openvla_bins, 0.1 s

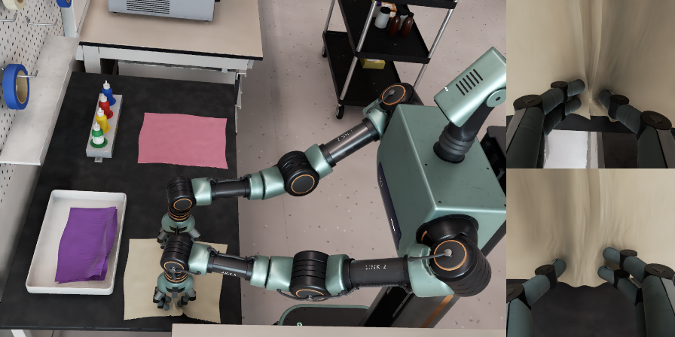R -223 221 1493, -16 66 73, -99 -7 -14, 39, tips 0 -37 146, 12 22 148, -12 16 147. L -212 359 1370, -15 67 73, 99 7 14, 17, tips 0 18 146, 12 -15 147, -12 -18 147. Base. Camera 1288, 14 -67 -73

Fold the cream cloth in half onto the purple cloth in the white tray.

128 128 128 128 128 128 25 128 134 126 128 123 126 128 124 126 128 128 128 128 128 128 18 128 125 128 128 128 128 128 128 128 128 128 128
